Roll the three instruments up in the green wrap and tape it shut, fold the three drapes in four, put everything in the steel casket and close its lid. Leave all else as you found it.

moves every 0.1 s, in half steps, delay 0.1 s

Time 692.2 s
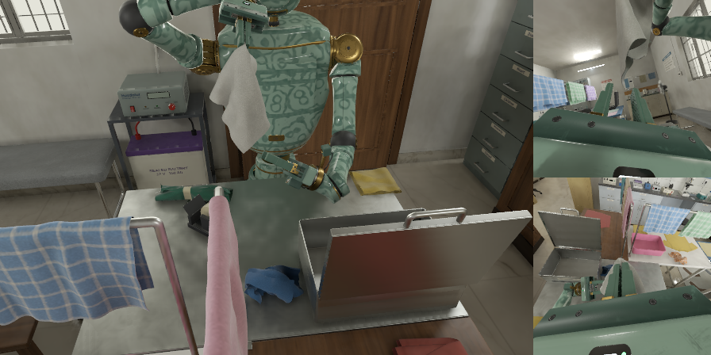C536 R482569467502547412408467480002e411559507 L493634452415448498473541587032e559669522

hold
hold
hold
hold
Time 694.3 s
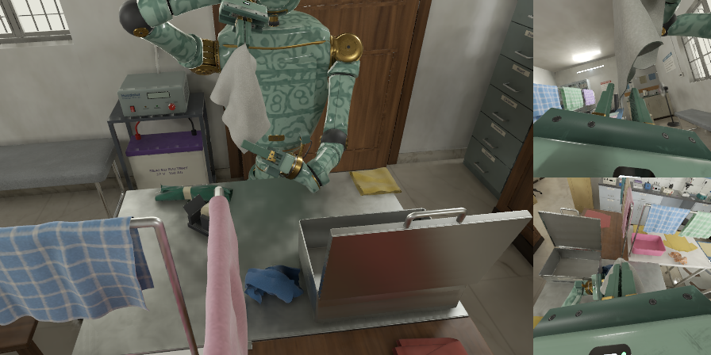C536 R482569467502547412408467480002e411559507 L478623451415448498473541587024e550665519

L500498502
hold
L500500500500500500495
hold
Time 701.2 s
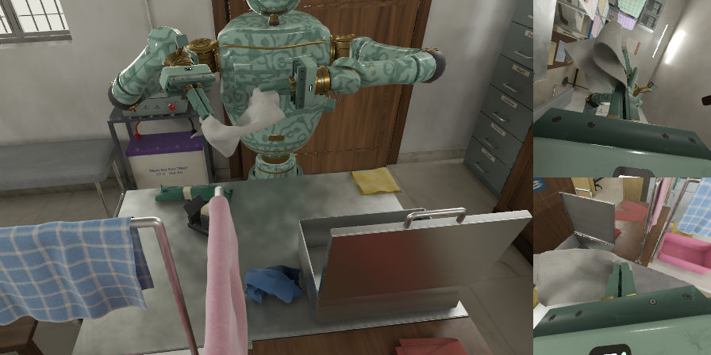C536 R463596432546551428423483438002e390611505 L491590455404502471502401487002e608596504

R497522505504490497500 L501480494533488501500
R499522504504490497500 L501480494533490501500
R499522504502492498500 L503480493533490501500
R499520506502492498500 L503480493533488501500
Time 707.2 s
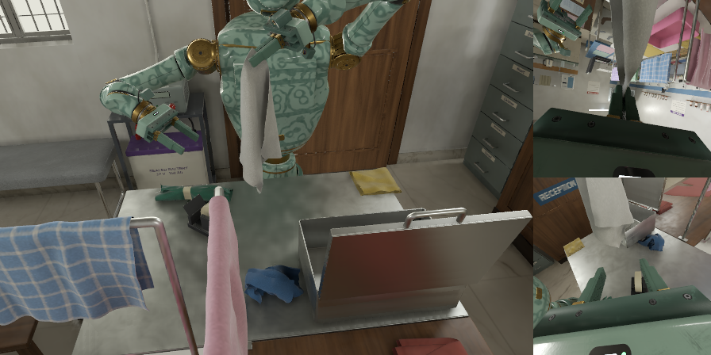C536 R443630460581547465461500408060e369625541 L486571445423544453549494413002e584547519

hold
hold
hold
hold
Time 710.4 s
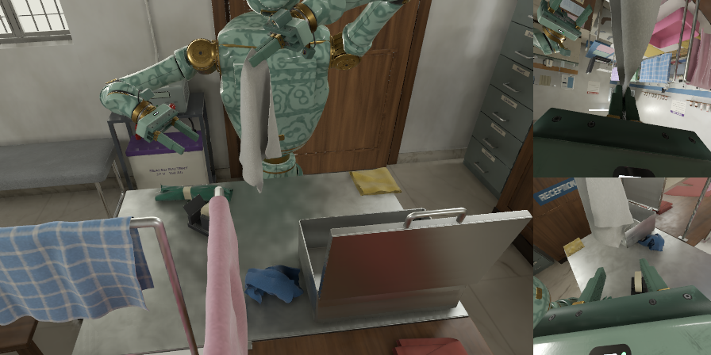C536 R443630460581547465461500408060e369625541 L486571445423544453549494413002e584547519

hold
hold
hold
hold
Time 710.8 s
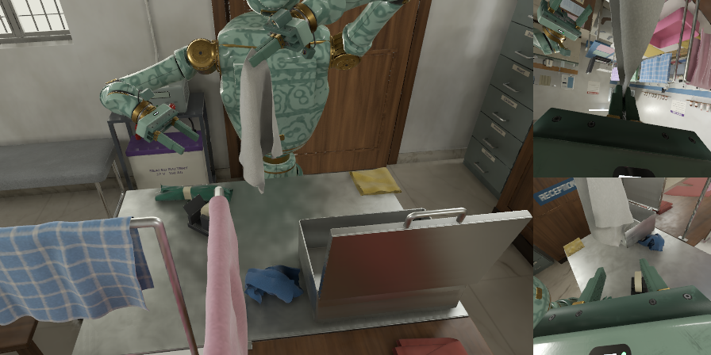C536 R443630460581547465461500408060e369625541 L486571445423544453549494413002e584547519

hold
hold
hold
hold
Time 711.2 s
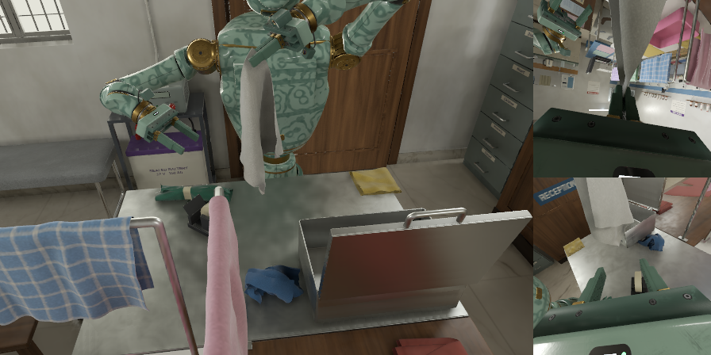C536 R443630460581547465461500408060e369625541 L486571445423544453549494413002e584547519

hold
hold
hold
hold
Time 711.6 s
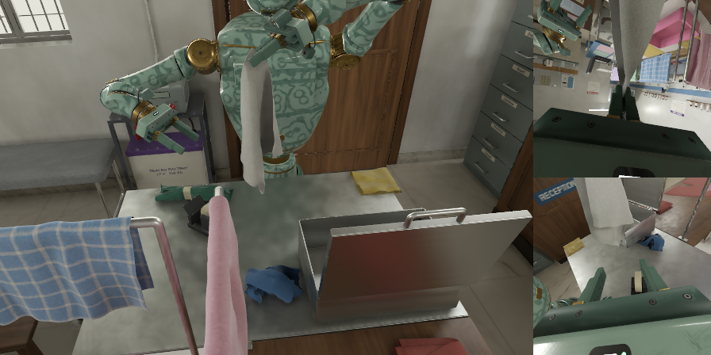C536 R443630460581547465461500408060e369625541 L486571445423544453549494413002e584547519

hold
hold
hold
hold
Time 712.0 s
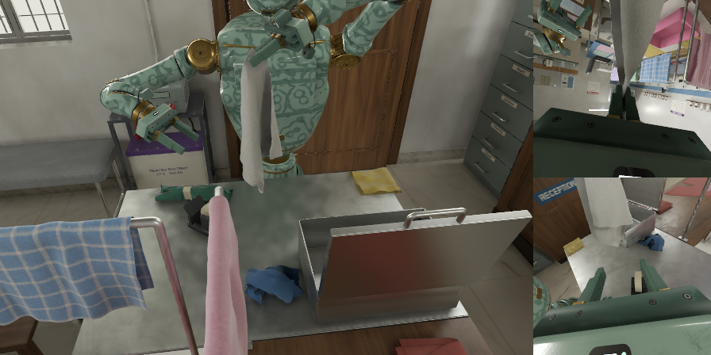C536 R443630460581547465461500408060e369625541 L486571445423544453549494413002e584547519

hold
hold
hold
hold
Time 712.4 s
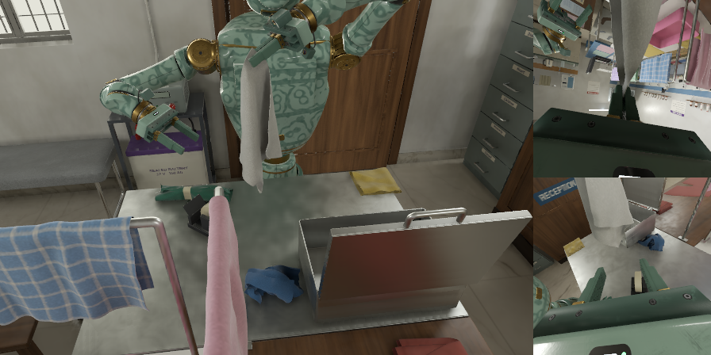C536 R443630460581547465461500408060e369625541 L486571445423544453549494413002e584547519

hold
hold
hold
hold
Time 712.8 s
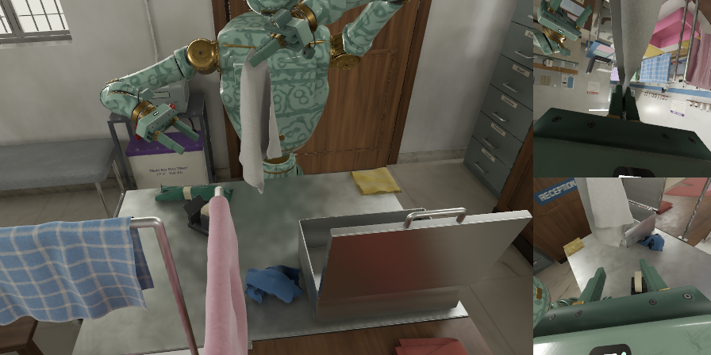C536 R443630460581547465461500408060e369625541 L486571445423544453549494413002e584547519

hold
hold
hold
hold
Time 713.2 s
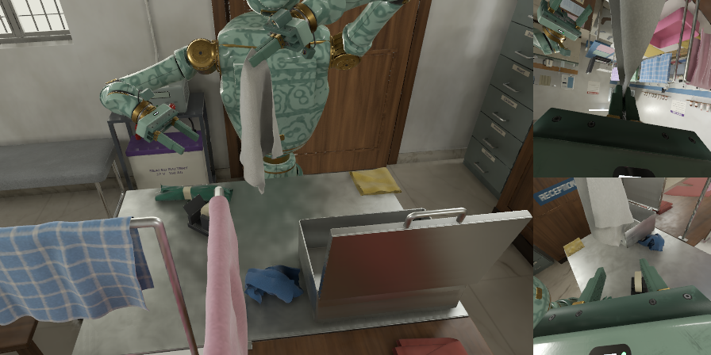C536 R443630460581547465461500408060e369625541 L486571445423544453549494413002e584547519

hold
hold
hold
hold
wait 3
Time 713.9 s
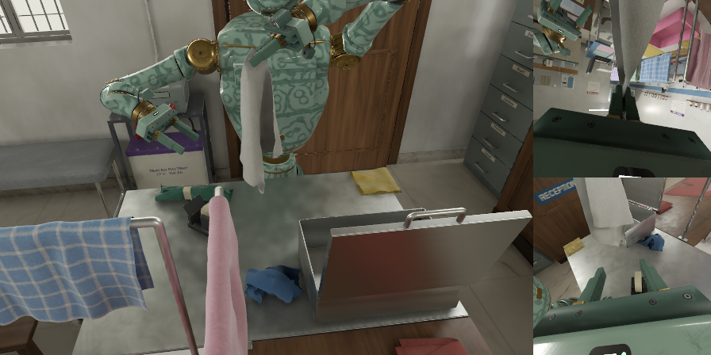C536 R443630460581547465461500408060e369625541 L486571445423544453549494413002e584547519

hold
hold
hold
hold
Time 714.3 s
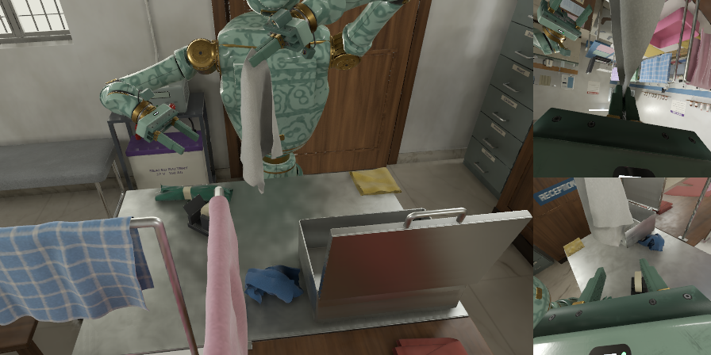C536 R443630460581547465461500408060e369625541 L486571445423544453549494413002e584547519

hold
hold
hold
hold
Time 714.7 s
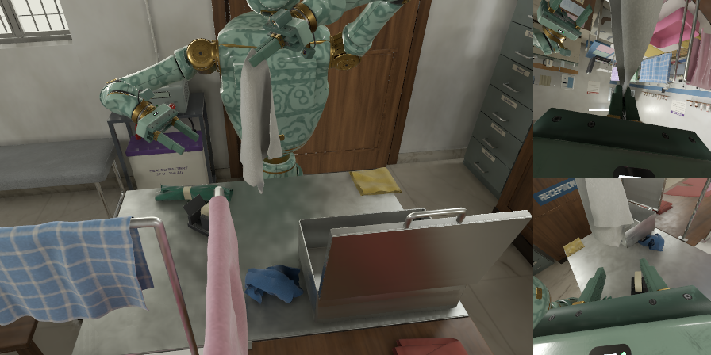C536 R443630460581547465461500408060e369625541 L486571445423544453549494413002e584547519

hold
hold
hold
hold
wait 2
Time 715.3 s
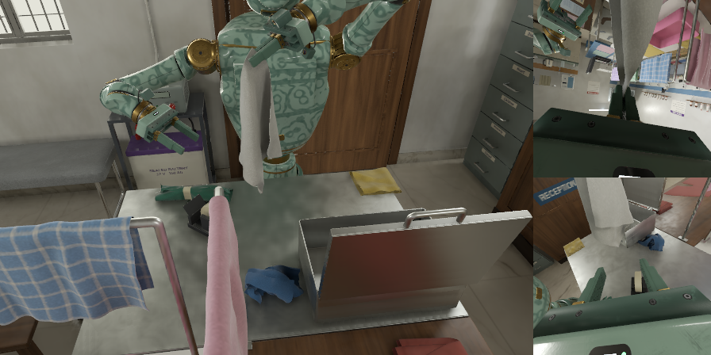C536 R443630460581547465461500408060e369625541 L486571445423544453549494413002e584547519

hold
hold
hold
hold
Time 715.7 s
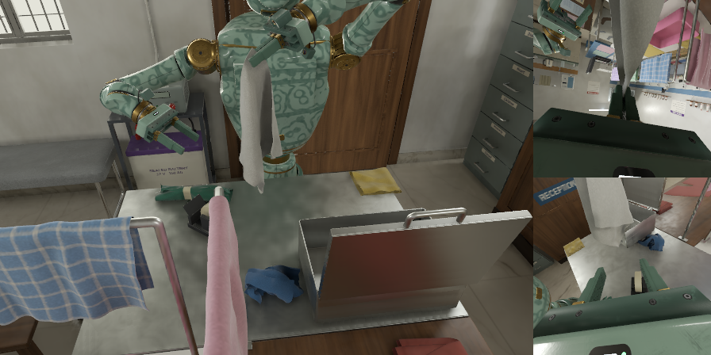C536 R443630460581547465461500408060e369625541 L486571445423544453549494413002e584547519

hold
hold
hold
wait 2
R512498496495512497497 L503500490
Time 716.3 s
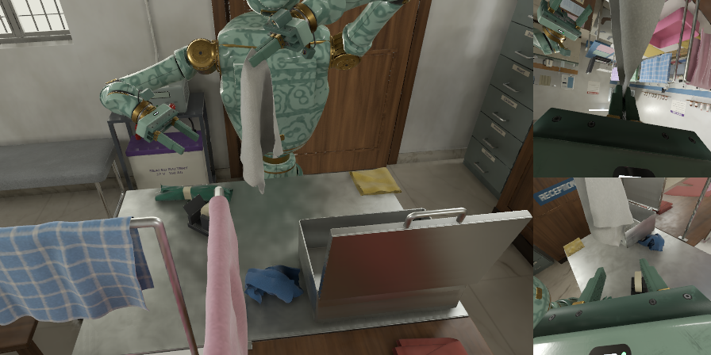C536 R443630460581547465461500408060e369625541 L486571445423544453549494413002e584547519

R523498491491526495496 L503500479
R525498488491530493500 L503500477
R523498489491530493500 L505498477500498500500
R523498489491530493500 L504498475
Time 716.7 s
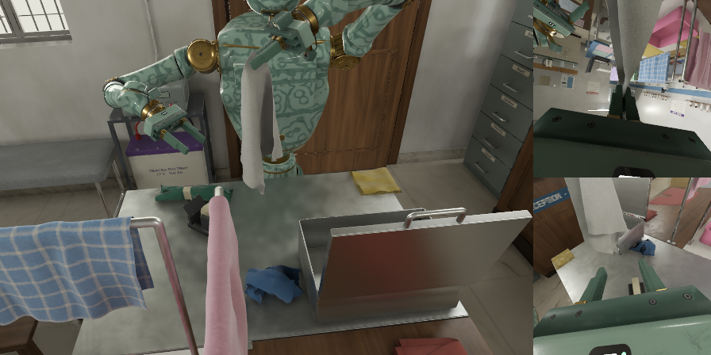C536 R447630458575542449445497416056e368625544 L487571441423544454549494413002e583549516

R525496490491530493496 L502498475
R525496490491530493500 L502500475
R525496490489528494500 L505498477
R523496491489530494500 L505498477
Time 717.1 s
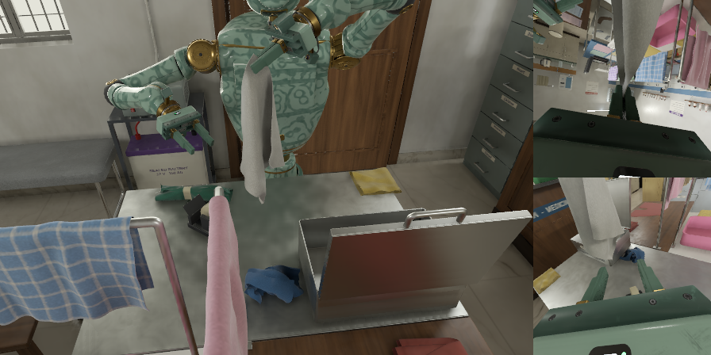C536 R453629456564535431428495431052e369626544 L487571435423544453549494413002e582551513

R521496491491530493496 L503500477
R521494489491530493500 L503500477
R521496489489530494500 L504498475e493520481
R529494488491530493500 L505498477e493520483
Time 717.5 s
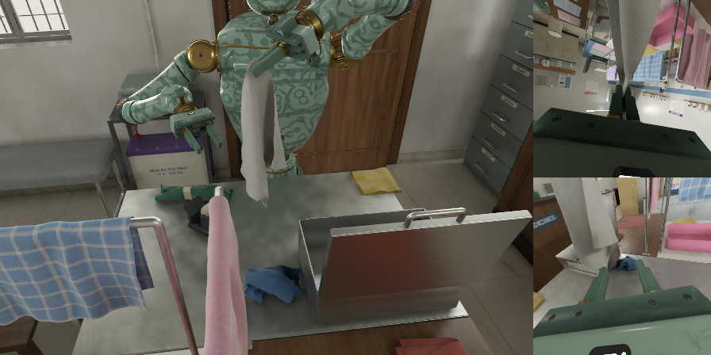C536 R458629453549526417414494448048e377641539 L488571430423544453549494413002e580555509

R540494486493526495496 L503498481e492514487
R545492487491524495500 L503498481e490512487
R545492487491524495500 L503498481e492516485
R545494487493524495500 L503500481
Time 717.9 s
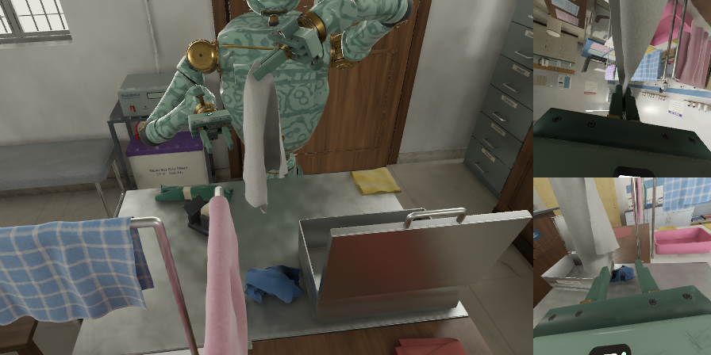C536 R466627450532519407406496466044e395658530 L489571425423544453549494413002e578558506

R545494487493524495497 L503500481
R543494490493524495500 L501498482
R543494490491524495500 L501498482
R543496488491524495500 L501498482e488518486
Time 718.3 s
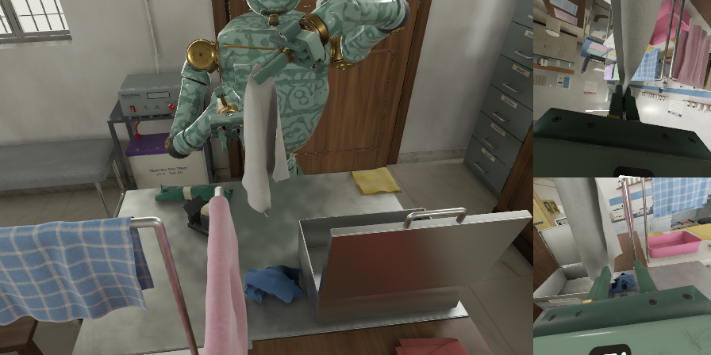C536 R475626447515513402401498484041e417668524 L489571421423544453549494413002e576561503

R541494490493522495500 L504498483e490518485
R526496496495514497500 L503500490e493508493
R510498501 Le498502498
hold
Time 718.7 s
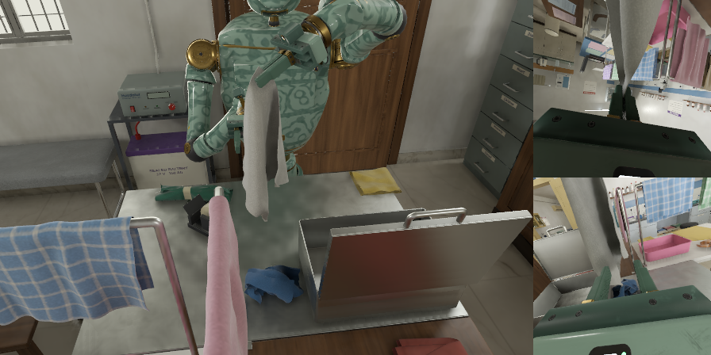C536 R482626445503509400400500497041e433670522 L490571418423544453550494413002e574564501

hold
hold
hold
L500498502500500498500
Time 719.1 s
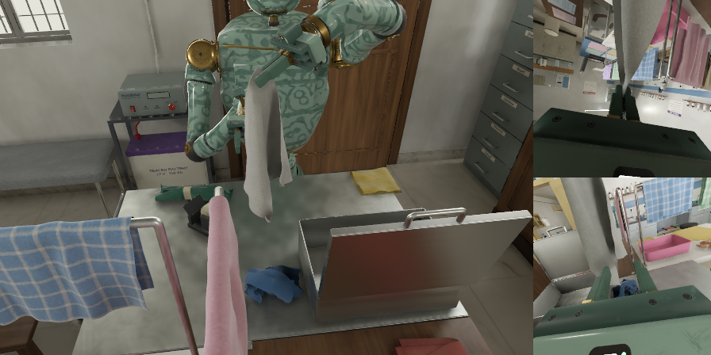C536 R483626445503509400400500497041e433670522 L490571418423544453550494413002e574565501

hold
hold
hold
hold
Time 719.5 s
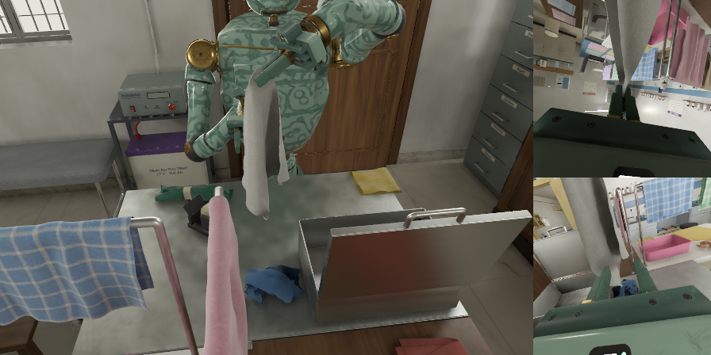C536 R482626445503509400400501497041e433670522 L490571418424544453550493413002e573564501

hold
hold
hold
hold
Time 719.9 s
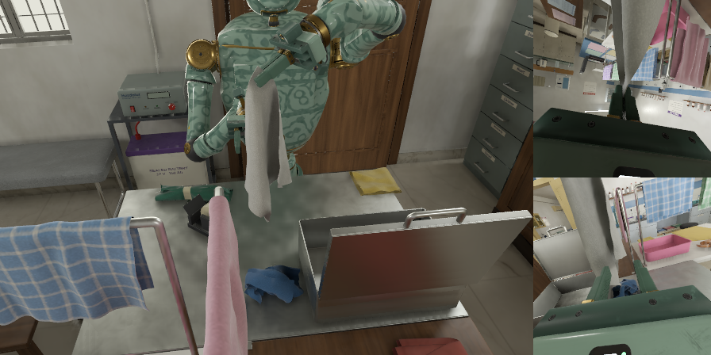C536 R482626445503509400400500497041e433670522 L490571418424544453550493413002e573564501

hold
hold
hold
hold
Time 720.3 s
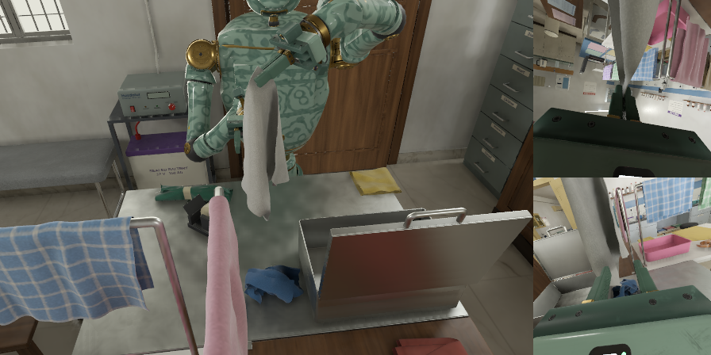C536 R482626445503509400400500497041e433670522 L490571418424544453550493413002e573564501

hold
hold
hold
hold
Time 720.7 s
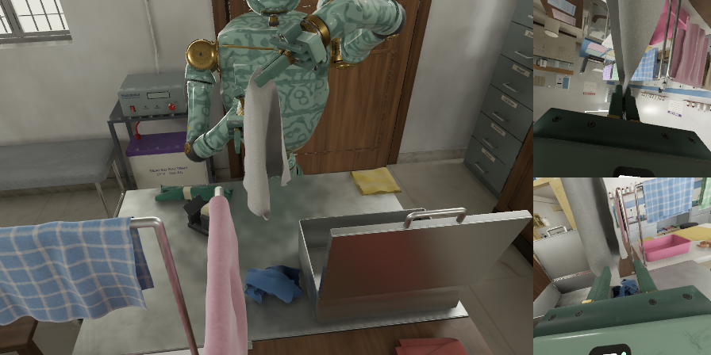C536 R482626445503509400400500497041e433670522 L490571418424544453550493413002e573564501

hold
hold
hold
hold
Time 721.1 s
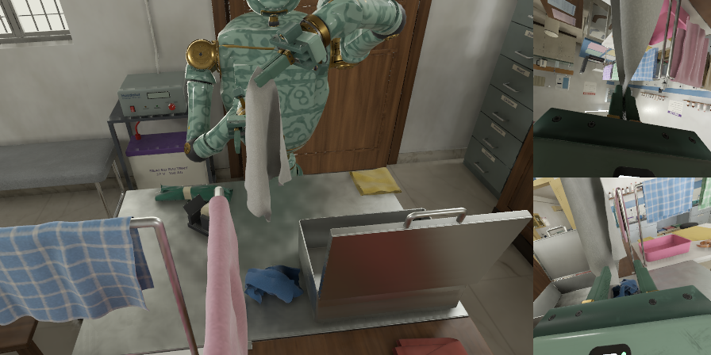C536 R482626445503509400400500497041e433670522 L490571418424544453550493413002e573564501

hold
hold
hold
hold
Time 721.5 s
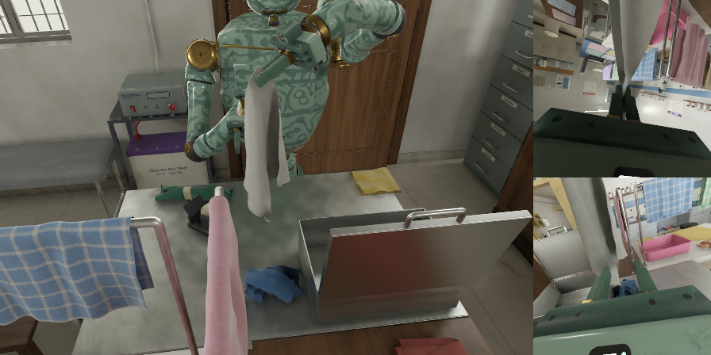C536 R482626445503509400400500497041e433670522 L490571418424544453550493413002e573564501

hold
hold
hold
hold
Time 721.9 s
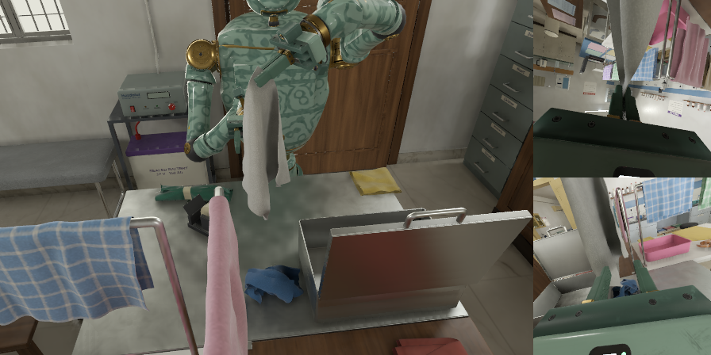C536 R482626445503509400400500497041e433670522 L490571418424544453550493413002e573564501

hold
hold
hold
hold
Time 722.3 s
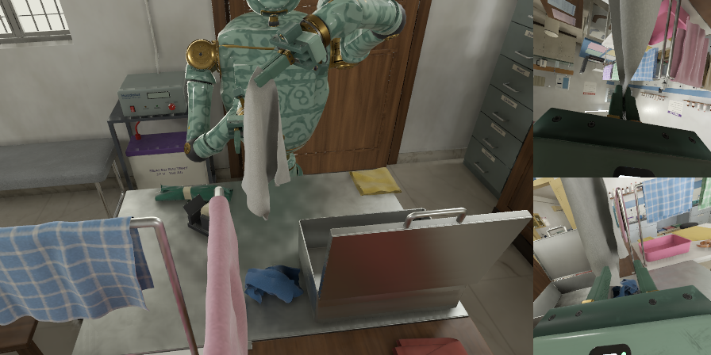C536 R482626445503509400400500497041e433670522 L490571418424544453550493413002e573564501

hold
hold
hold
hold
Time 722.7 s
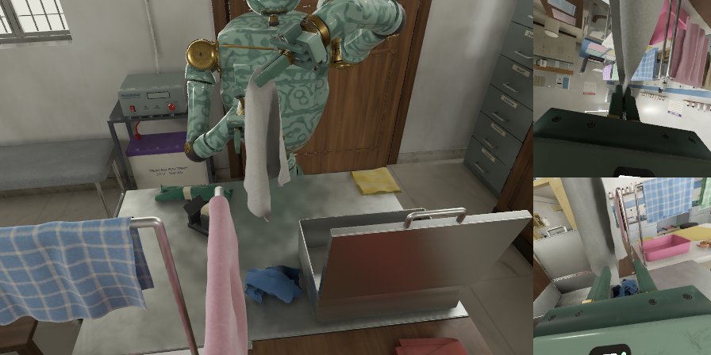C536 R482626445503509400400500497041e433670522 L490571418424544453550493413002e573564501

hold
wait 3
R503496479504506501495
R508492458510512501500
R513492452512514500496e554476466
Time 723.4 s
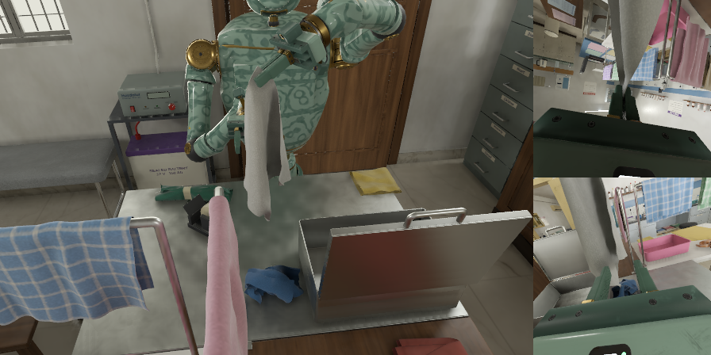C536 R483626444501510400400500499036e435670521 L490571418424544453550493413002e573564501

R513494454512512500495
R505496463
R500502470502502500500
R498504472
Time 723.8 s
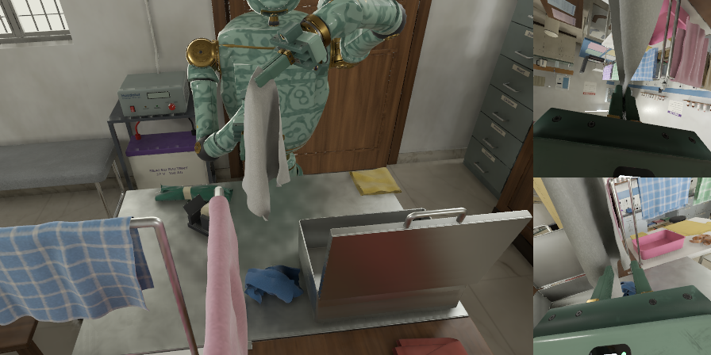C536 R485625434493517402400500507031e445665515 L490571418424544453550493413002e573564501

R498504472
R498502474
R499502476
R500502486
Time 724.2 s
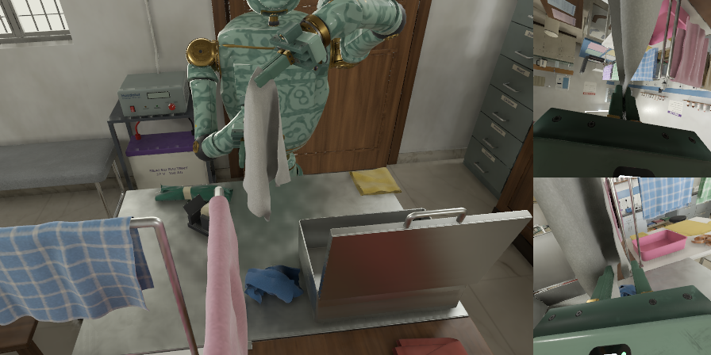C536 R484626427493517402400500508031e444663512 L490571418424544453550493413002e573564501

R499500496
hold
R500498502500500500494
hold
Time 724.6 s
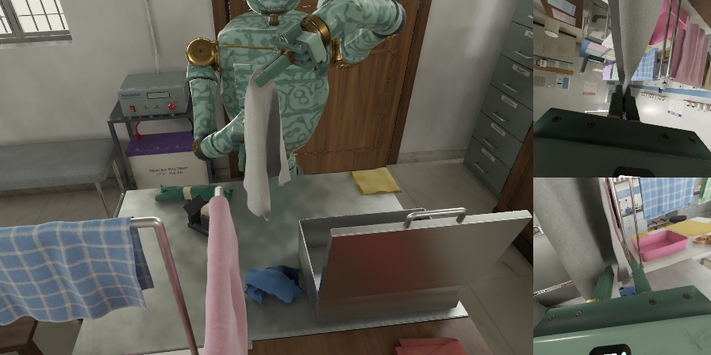C536 R484626425493517402400500507031e443662511 L490571418424544453550493413002e573564501

R500500502500500500494
hold
R498498502500500500494
hold
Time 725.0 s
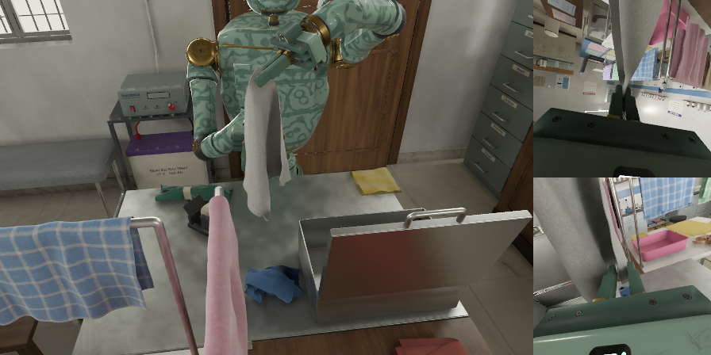C536 R484626425493518402400500507019e443662511 L490571418424544453550493413002e573564501

R500498500500500500496
hold
hold
hold
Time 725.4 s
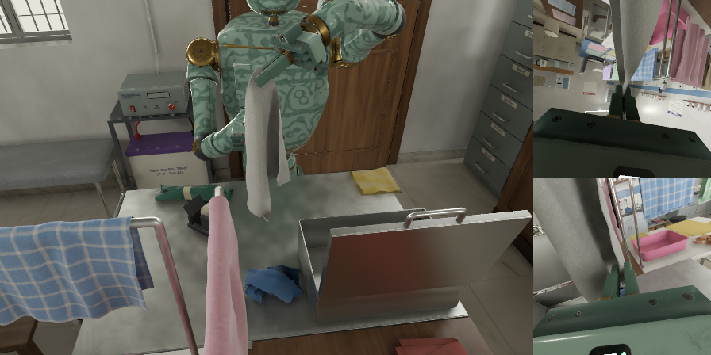C536 R484626425493518402400500507009e443662511 L490571418424544453550493413002e573564501

R500500502500500500497
hold
R500498502500500500497
hold
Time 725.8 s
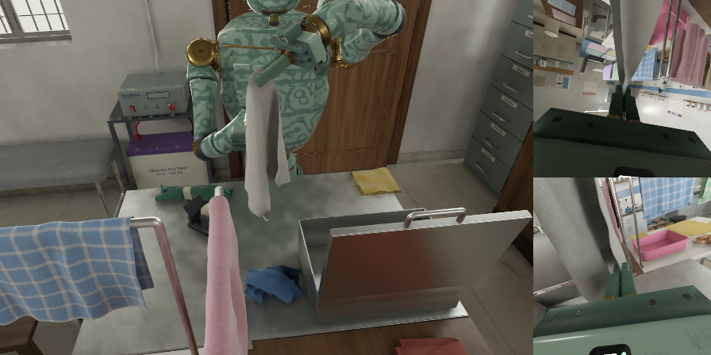C536 R484626425493518402400500507002e443662511 L490571418424544453550493413002e573564501

hold
R500500502500500500504
hold
hold
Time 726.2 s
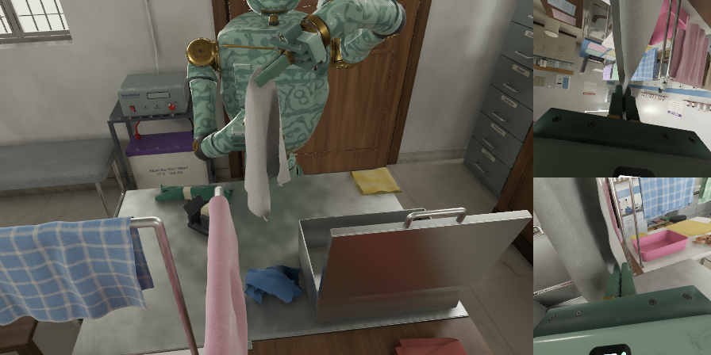C536 R484626425493518402400500507002e444662511 L490571418424544453550493413002e573564501

R500498500
hold
hold
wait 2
R500496512504490501500e484500498 L514504512500502500500
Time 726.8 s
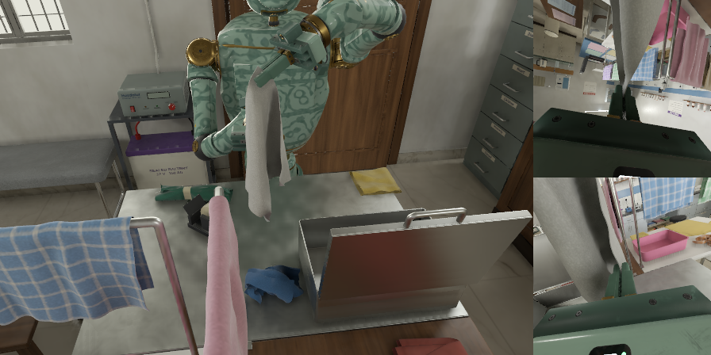C536 R484626425493518402400500507002e444662511 L490571418424544453550493413002e573564501

R501494524510478503500e476500499 L529508522
R504492528514474502500e480500499 L538508525502504500500
R504492528514474502500 L536508527
R504494526513474504500 L536510525502504498500
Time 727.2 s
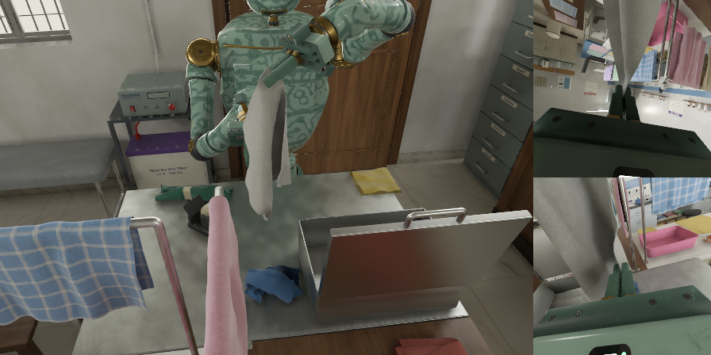C536 R485625428503523403400499497002e440662511 L494573421423544454549493413002e581564503

R504492528512474502500 L536510525502504498500
R504492530514474502500 L536510525502504498500
R502492528514476502500 L536510525502504498500
R502492528512476502500 L534512525502506498500
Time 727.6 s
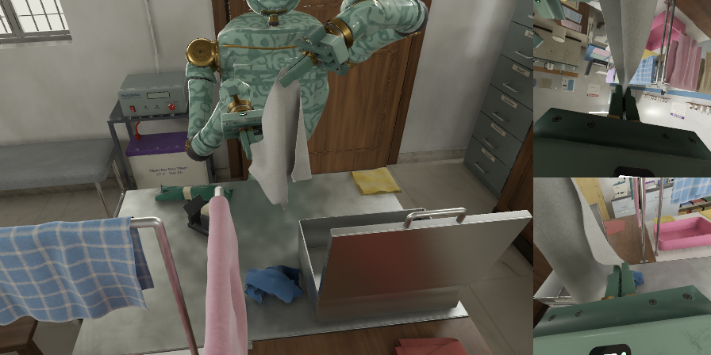C536 R486624435523534409403498475002e437662511 L503575427422546456546494411002e590565506

R504492528513474504500 L536512525500506498500
R510490529515474508500 L545516530493508493500
R520488527516474510500 L554520537484510488500
R524490529514472512500 L558522540482512486500
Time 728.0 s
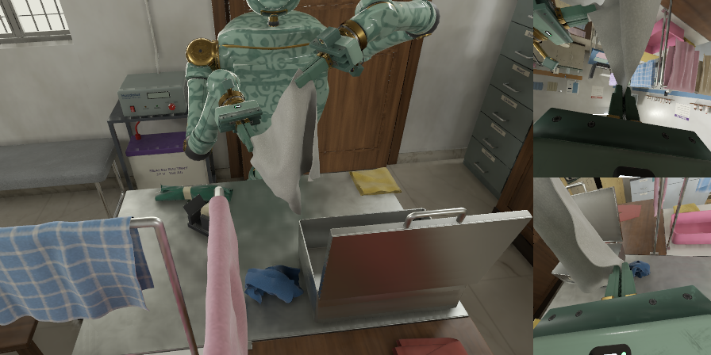C536 R487622441538544419410499457002e437660509 L511578432422547459542490410002e600567510

R524490529516472512500 L558522540482512486500
R522488529516472512500 L556524540480512485500
R522488529516472512500 L556524540480514485500
R523488531514472512500 L558522540480514485500
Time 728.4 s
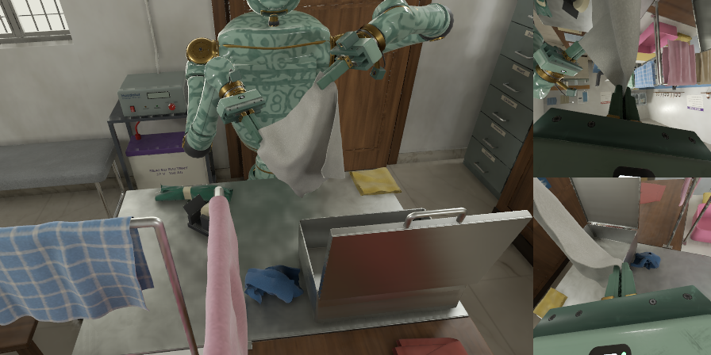C536 R492620447549556433421497439002e438653503 L524583441423548458532472410002e613571518

R523488531514472512500 L558522538480512485500
R523488531516472512500 L558524538482512484500e543524544
R522490529514474512500 L556522538482512486500
R524490529504474516500 L552522537488510490500
